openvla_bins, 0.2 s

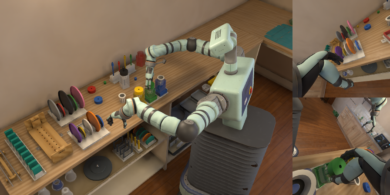R 23 -79 1909, 2 73 68, -31 66 -69, 48, tips 13 9 104, 21 70 105, 5 70 105. L -143 138 1558, 0 73 68, 94 23 -25, 60, tips 13 -3 104, 20 -75 105, 6 -76 105. Base. Camera 1361, 0 -73 -68

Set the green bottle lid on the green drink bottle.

128 129 129 128 128 128 105 129 130 127 127 127 128 128 128 128 128 128 128 128 128 128 191 128 128 128 128 128 128 128 128 128 128 128 128
